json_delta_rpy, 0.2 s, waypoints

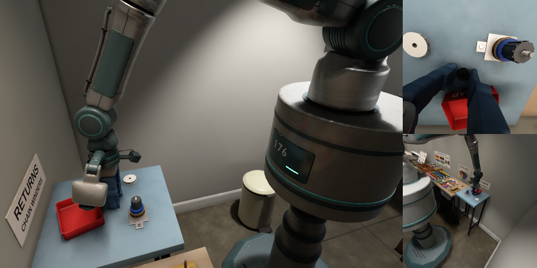R 600 -145 12, 1 6 -100, 26 96 6, 27. Base. Camera 580 373 496, -36 -80 -49, -92 40 3

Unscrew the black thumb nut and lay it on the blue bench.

{"arm": {"position": {"x": -0.1, "y": -0.3, "z": -1.4}, "rotation": {"roll": -0.1, "pitch": 0.1, "yaw": 0.2}, "grip": 0.43}, "base": {"forward": 0.1, "left": 0.0, "turn_left": 0.0}}
